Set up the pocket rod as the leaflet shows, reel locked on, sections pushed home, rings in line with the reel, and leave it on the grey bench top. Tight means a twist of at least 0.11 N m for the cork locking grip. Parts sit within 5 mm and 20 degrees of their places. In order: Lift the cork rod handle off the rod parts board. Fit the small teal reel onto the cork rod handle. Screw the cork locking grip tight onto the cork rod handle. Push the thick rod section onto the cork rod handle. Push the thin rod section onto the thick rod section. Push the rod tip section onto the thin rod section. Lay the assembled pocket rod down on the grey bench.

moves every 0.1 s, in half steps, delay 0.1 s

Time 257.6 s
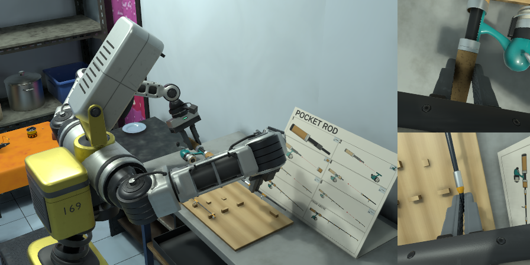C527 R535715579479594526585504553005e531638499 L490715651537591479418521447025e400648651

R507500487
R506500491
hold
hold
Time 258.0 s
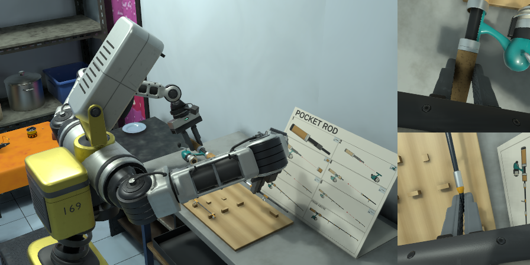C527 R535715577478594527584504553005e532638497 L491714649537590478418521447025e401648651

hold
R503500496500500500521
hold
hold
hold
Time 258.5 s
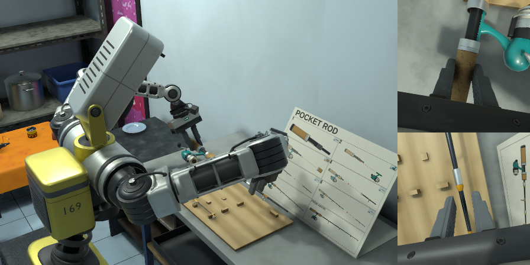C527 R536715577479594526584504553026e532638497 L490714650537590478418521447025e401648651

R500492498
R500480498
R496466499
R486454499
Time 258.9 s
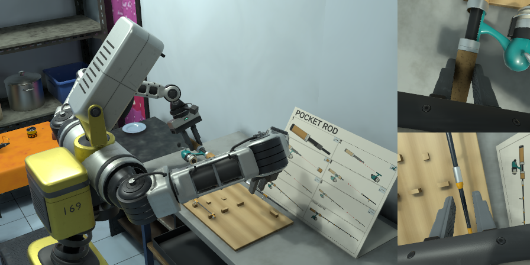C527 R536713577478594527584504553026e532637496 L490714650537590478418521447025e400649651

R462458507e490466498
R429482517e488466512
R406506524e485472524
R397518527502498498500e483476535
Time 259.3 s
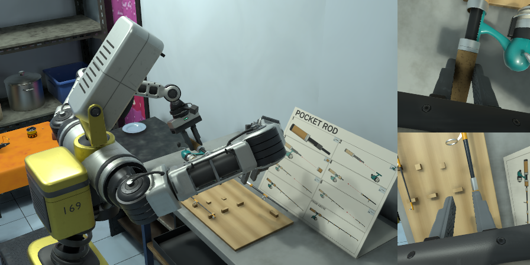C527 R527706578479594527584504553026e530631496 L490714650537590478418521447025e400648651

R395522526
R393524526500500498500
R395524528501500496500
R395524528
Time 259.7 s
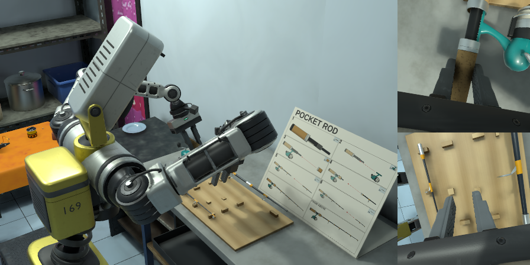C527 R504710584480594527584503554026e525626506 L490714650537590478418521447025e400648651

R410522521502500498500
R436516516
R462508509
hold
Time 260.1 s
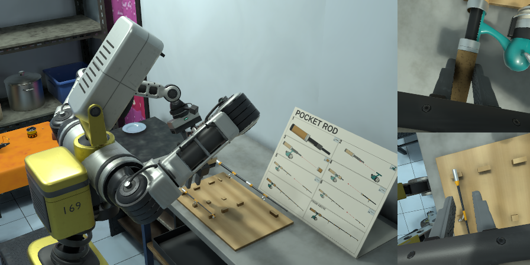C527 R485715589482594528584500554026e517621519 L490714650537590478418521447025e400648651

R498500502
hold
hold
R500514500500498500500
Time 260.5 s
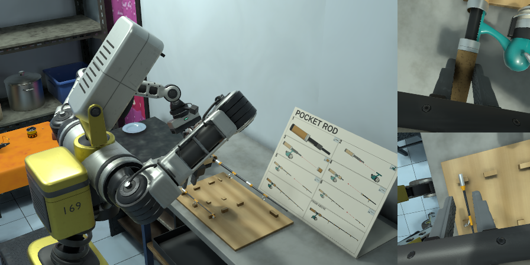C527 R483715590481594528584500554026e516621520 L490714650537590478418521447025e400648651

R500530500
R500542500
R500544500
R500534498
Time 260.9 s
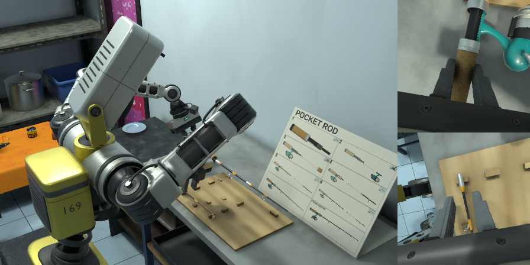C527 R483721590481594528584500555026e516624522 L490714650537590478418521447025e400648651

R502524498
R500512500e492498509
Re493494507
hold
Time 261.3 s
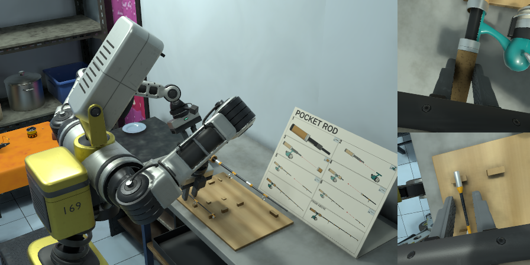C527 R483727590481594528584501555026e515626525 L490715650537590478418521447025e400648651

hold
hold
R500500500500500500474
hold
hold
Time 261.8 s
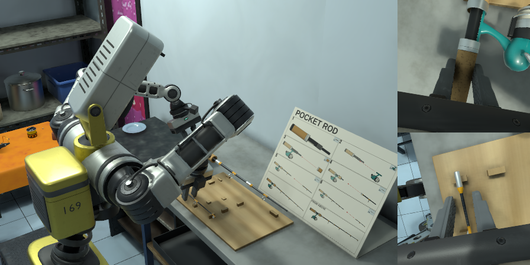C527 R483727590481594528584500555026e515626525 L490714650537590478418521447025e400648651

hold
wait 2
R500492500
R502482498
R507472493
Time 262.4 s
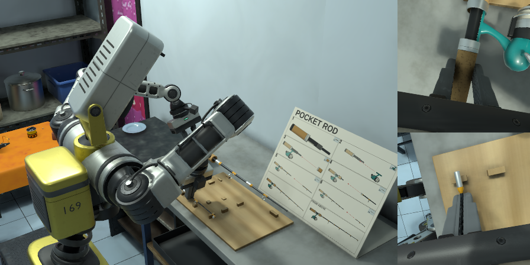C527 R483726590481594528584500555003e515626525 L490714650537590478418521447025e400648651

R515466485
R533466468
R550472453
R565484437500500502500
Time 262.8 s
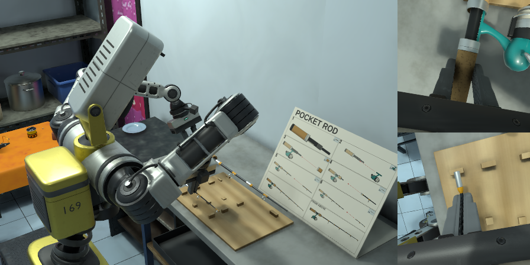C527 R487719586481594528584500555003e518622518 L490714650537590478418521447025e400648651

R577494427
R580498422498500502500
R580498422e541546386
R580496424500500502500e536568377 Le500508500
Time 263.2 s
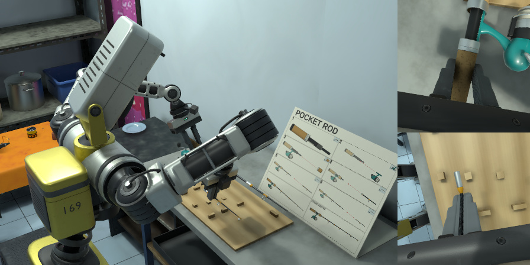C527 R504717571480594528584501555003e527624497 L490714650537590478418521447025e400648651

R584498423500502502500e519558383
R584498423498502502500e503538403
R582496424e495536411
R582498424e491540421
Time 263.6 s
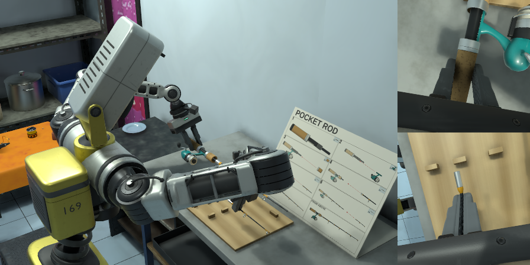C527 R522716554479594528584503554003e532636472 L490714650537590478418521447025e400649651

R580498424498500502500e487530432
R572498433e486516448
R560498444e488510465
R542498461e492506478
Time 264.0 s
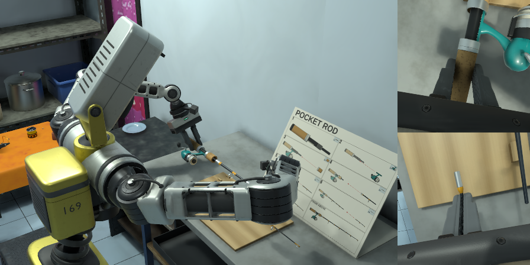C527 R539715538478594527584504554003e529643457 L490714650537590478418521447025e400649651

R525498476e496504489
R512498490e497500493
hold
R500498500
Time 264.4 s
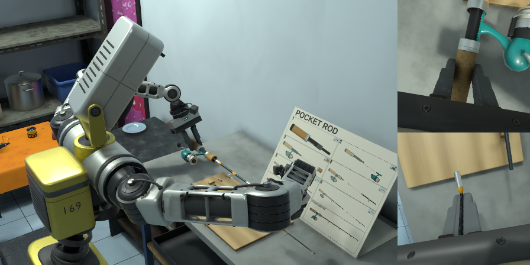C527 R545715532478594527584504554003e528644454 L490714650537590478418521447025e400649651

hold
hold
hold
R512500502
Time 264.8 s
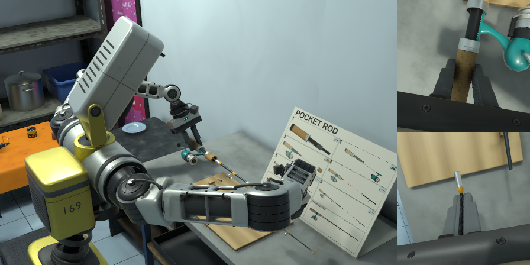C527 R545715532478594527584504554003e528644454 L490714650537590478418521447025e400649651

R526500505
R547502509
R562504514
R560502518
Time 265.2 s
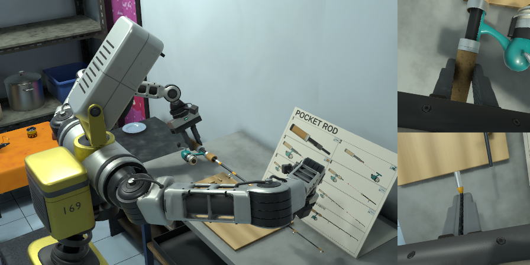C527 R553715533478594527584504554003e529644457 L490714650537590478418521447025e400649651

R545502519
R526502513
R513500509
hold
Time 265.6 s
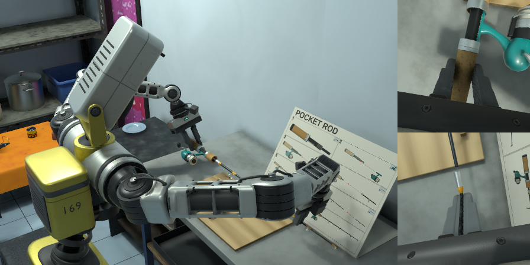C527 R561715537478594527584504554003e532646465 L490714650537590478418521447025e400649651

hold
hold
R498496500500502500500
R498494500
R498494500
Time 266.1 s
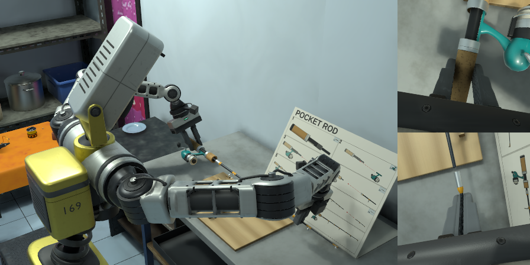C527 R561715537478594527584504554003e532645466 L490714650537590478418521447025e400649651

hold
hold
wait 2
R500500502
R497500506498500500500
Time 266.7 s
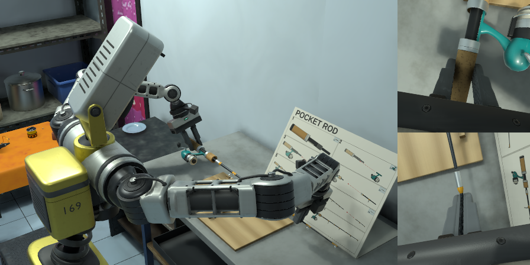C527 R561714537478594527585504553003e532645465 L490714650537590478418521447025e400649651

R495500507
R495500507
R497500506
R497500506
